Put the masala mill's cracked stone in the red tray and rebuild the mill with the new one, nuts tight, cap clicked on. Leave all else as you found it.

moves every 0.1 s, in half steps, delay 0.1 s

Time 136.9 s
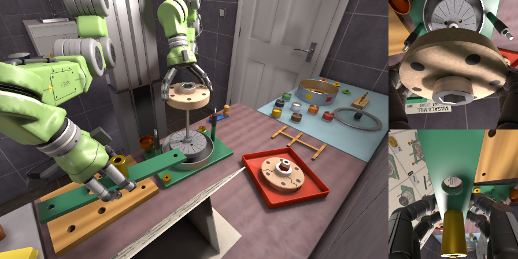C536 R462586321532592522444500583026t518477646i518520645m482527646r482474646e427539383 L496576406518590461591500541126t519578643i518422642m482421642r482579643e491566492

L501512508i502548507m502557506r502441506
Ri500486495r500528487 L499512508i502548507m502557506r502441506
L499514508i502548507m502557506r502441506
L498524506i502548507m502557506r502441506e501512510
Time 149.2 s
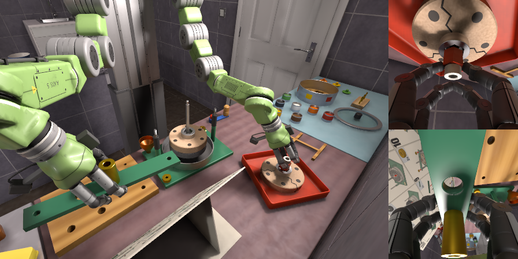C536 R456585315532592523443500582026t518478645i518520645m482527646r482474646e425537377 L585619375556581483530500596024t518519646i518479646m482495646r482505645e515570456

R468500476 L451412493500518500500
R481496489i501483494m501469486r501531486 L439414490500524500500
Ri501483494m501469486r501531486 L433418488500526502500
Ri501483494m501468486r501531486 L429422487502530502500
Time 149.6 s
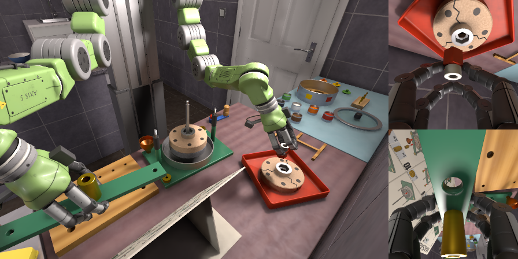C536 R450587310532592523443499582026t519478645i518520645m482527646r482474646e423537373 L574601371553581475543500590024t518519646i518479646m482495646r482505645e511569457

Ri501483494m501468486r501531486 L425426485502534502500
Ri501483494m501468486r501531486 L421432483500534502500
Ri501483494m501469486r501531486 L416436480500534500500
Ri501483494m501469486r501531486 L414440480500534500500
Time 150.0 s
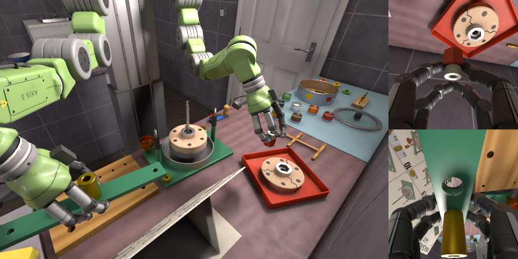C536 R451587310532592522444500583026t519478645i518520645m482527646r482474646e423537373 L560588367546581465561500579024t518519646i518479646m482495646r482505645e508567457

Ri501483494m501469486r501531486 L412442480500530502500
Ri501483494m501469486r501531486 L412446480500526502500
Ri501483494m501469486r501531486 L415450482500522500500
Ri501483494m501469486r501531486 L429464487500514500500
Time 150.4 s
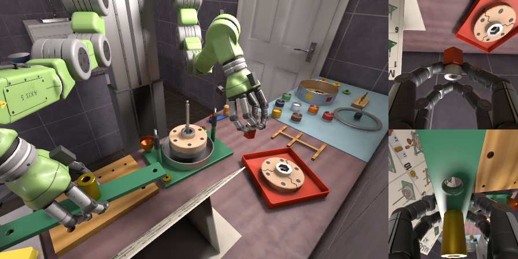C536 R451587310532592522444500583026t519478645i518520645m482527646r482474646e423537373 L541576361537581455577500564024t518519646i518479646m482495646r482505645e503564455

Ri501483494m501469486r501531486 L445474490500506502500
Ri501483494m501469486r501531486 L472486498500502502500
Ri501483494m501469486r501531486 L492492503
Rt499512496i502483494m501469486r501531486 L500496506
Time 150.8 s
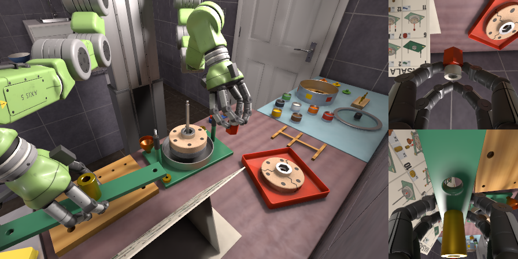C536 R451587310532592522444500583026t519478645i518520645m482527646r482474646e423537374 L529571358534582454581500559024t518519646i518479646m482495646r482505645e499561452

Ri502483494m501469486r501531486
Ri502483494m501469486r501531486
Ri502483494m501469486r501531486
R496488506i502483494m501469486r501531486
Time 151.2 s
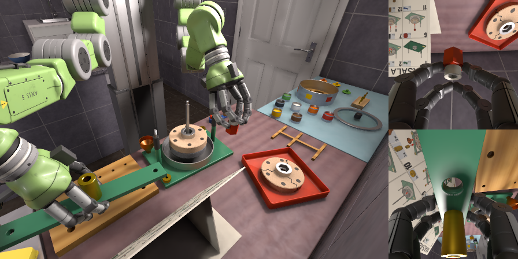C536 R451587310532592522444500583026t518478645i518520645m482527646r482474646e423537374 L529570358534582453581500559024t518519646i518479646m482495646r482505645e499561452

Rt500512496i502483494m501469486r501531486
Ri502483494m501469486r501531486 L501496508
R498488506i501483494m501469486r501531486
Ri501483494m501469486r501531486
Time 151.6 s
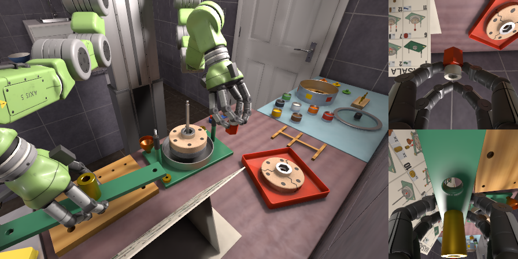C536 R451587310532592522444500583026t518478645i518520645m482527646r482474646e423537374 L529570358534582453581500559024t518519646i518479646m482495646r482505645e499561453

Ri501483494m501469486r501531486
Ri501483494m501469486r501531486 B497501500
Ri501483494m501469486r501531486 B487504500
Ri501483494m501468486r501531486 B474508500
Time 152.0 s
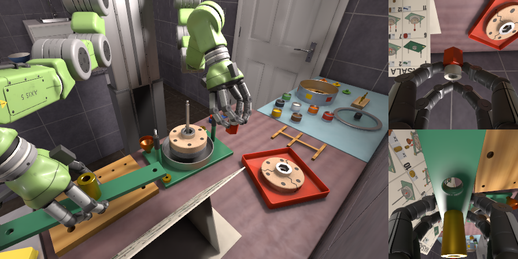C536 R451587310532592522444500583026t518478645i518520645m482527646r482474646e423537374 L529571358534582453581500559024t518519646i518479646m482495646r482505645e499561453

Ri501483494m501468486r501531486 B461513500
Ri501483494m501469486r501531486 B451516501
Ri501483494m501469486r501531486 L495490520 B444518501
Ri501483494m501469486r501531486 B442518500
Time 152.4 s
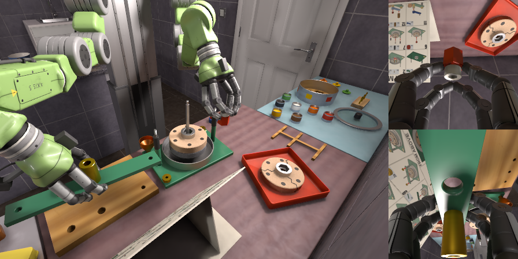C536 R445587324532592523443499582026t518478645i518520645m482527646r482474646e417537390 L524571372534582454581500559024t518519646i518479646m482495646r482505645e493561468

Ri501483494m501469486r501531486 B443518500
Ri501483494m501469486r501531486 B449517501
Ri501483494m501469487r501531486 B457514501
Ri501483494m501469487r501531486 B469510500
